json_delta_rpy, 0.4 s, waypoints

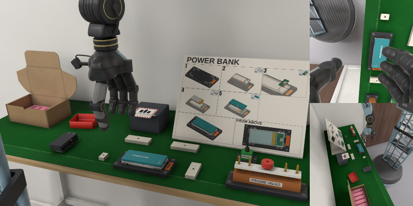R 310 -258 201, 0 0 -100, 94 -35 0, 74, tips 0 -50 176, 30 47 178, 0 48 178, -30 48 178. Camera -477 -400 540, 93 4 -37, 2 -100 -5

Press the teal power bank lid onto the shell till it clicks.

{"done": true}
